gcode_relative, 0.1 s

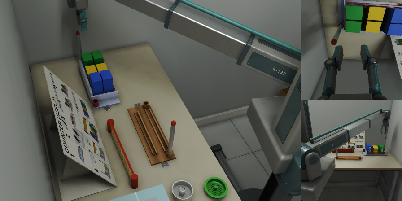R 577 826 1129, 0 0 -100, -96 -29 0, 36. Base. Camera -703 764 1963, 69 -13 -71, -15 -99 4

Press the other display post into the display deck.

G91 G1 X-23.2 Y-13.4 Z2.0 A0.0 B0.0 C3.1 S35.7
